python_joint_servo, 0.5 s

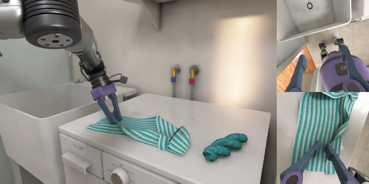R joints 96 41 -115 84 -103 85 125, 556 -368 24, 3 -42 -91, -98 -17 5, 12. L joints 116 30 -91 112 -64 93 -97, 375 93 252, 0 0 -100, 0 -100 0, 100. Torso joints 220. Camera 107 -800 273, 78 58 -24, 59 -81 -2
right.servo_j([1.667, 0.716, -2.003, 1.472, -1.799, 1.492, 2.184])
right.gripper.move(0.012)
left.servo_j([2.025, 0.521, -1.584, 1.955, -1.126, 1.620, -1.700])
left.gripper.move(0.100)
torso.move(0.220)

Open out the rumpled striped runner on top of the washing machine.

right.servo_j([1.660, 0.729, -2.007, 1.495, -1.811, 1.482, 2.199])
left.servo_j([2.025, 0.520, -1.584, 1.954, -1.125, 1.620, -1.699])
